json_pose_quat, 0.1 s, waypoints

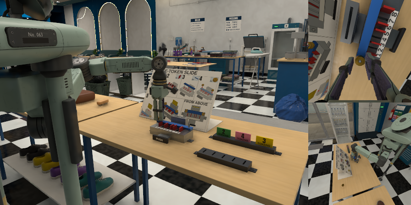R 633 -274 75, 0 0 -100, -99 17 0, 32. Base. Camera -380 -508 415, 94 24 -26, 24 -97 -3
{"arm": {"position": [0.633, -0.274, 0.075], "rotation": [0.002, -0.645, 0.764, 0.001], "gripper": 0.032}, "base": [0.000, 0.000, 0.000]}

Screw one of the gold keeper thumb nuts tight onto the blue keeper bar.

{"arm": {"rotation": [0.000, -0.813, 0.583, 0.000]}}
